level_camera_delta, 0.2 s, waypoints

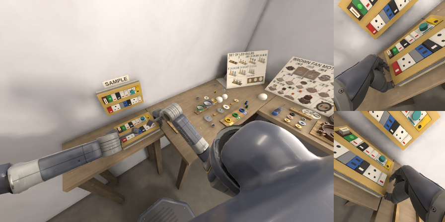R -57 548 444, -3 100 7, -55 -8 83, 19, tips 12 23 124, 14 71 125, 7 43 73, -10 41 64, -22 40 58. L -259 549 307, -5 100 6, 56 8 -82, 18, tips 13 -24 124, 14 -71 125, 7 -44 72, -10 -41 64, -21 -39 58. Base. Head -35 45. Camera 586, 0 70 71, 100 0 0

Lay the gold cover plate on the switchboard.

R495500497500499500501t504501500i501500500m500500500r500500498l500500499 L504499502500501499501t503501500i501501500m500500499r500500500l500500499 B500501500
